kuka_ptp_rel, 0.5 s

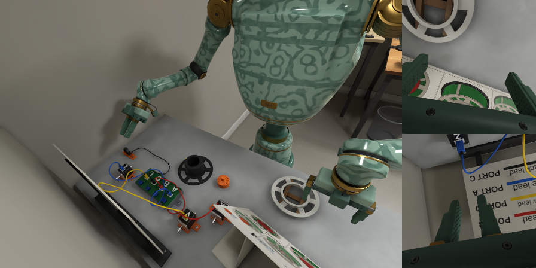R joints -5 32 15 102 53 -53 6, 485 -464 199, 83 -2 -55, 1 100 -1, 24. L joints 37 55 -59 115 90 -104 85, 351 271 150, 1 0 -100, 0 100 0, 110. Torso joints 513. Base. Camera 714 188 697, -53 -51 -68, -59 79 -13

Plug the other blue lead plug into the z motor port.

END
